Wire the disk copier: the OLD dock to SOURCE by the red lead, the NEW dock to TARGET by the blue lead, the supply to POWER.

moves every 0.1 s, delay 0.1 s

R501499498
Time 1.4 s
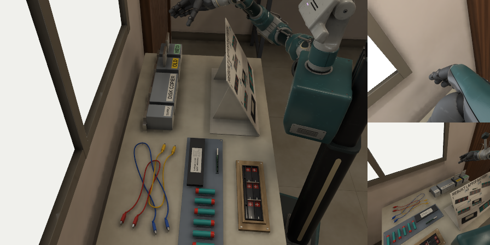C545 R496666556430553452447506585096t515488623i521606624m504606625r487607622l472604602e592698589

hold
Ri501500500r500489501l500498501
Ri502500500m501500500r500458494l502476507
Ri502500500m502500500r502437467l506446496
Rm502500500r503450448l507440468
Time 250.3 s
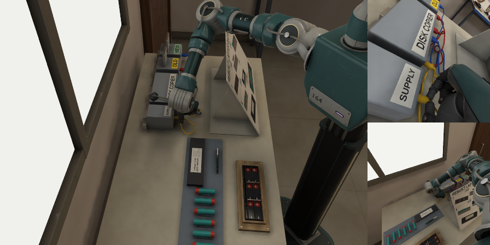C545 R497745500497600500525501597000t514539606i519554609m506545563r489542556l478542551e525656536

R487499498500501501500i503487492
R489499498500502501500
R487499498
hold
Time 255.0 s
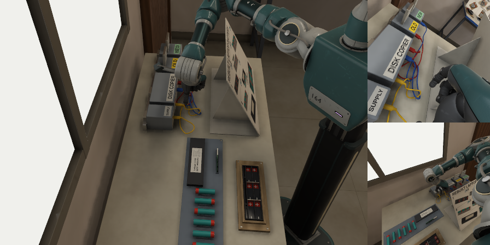C545 R504710500496600500524501597046t515505622i515589624m507544574r490541566l478539560e532635544

R505486499t500499501
hold
hold
hold
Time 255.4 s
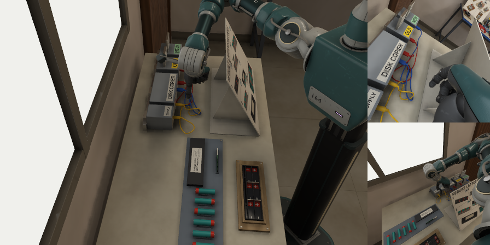C545 R506705500496600500524501597047t515505623i515589624m507544574r490541566l478539560e533634545

hold
hold
hold
hold
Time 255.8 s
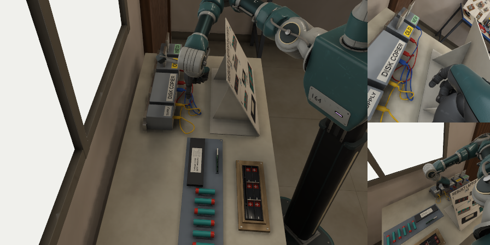C545 R506705500496600500524501597047t515504623i515589624m507544574r490541566l478539560e533634545

hold
hold
hold
hold
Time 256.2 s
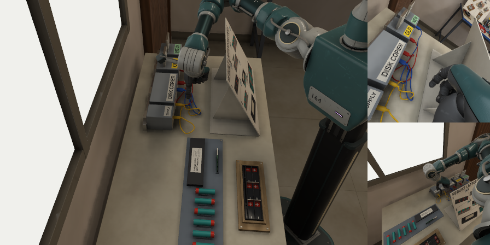C545 R506705500496600500524501597047t515504623i515589624m507544574r490541566l478539560e533634545

done
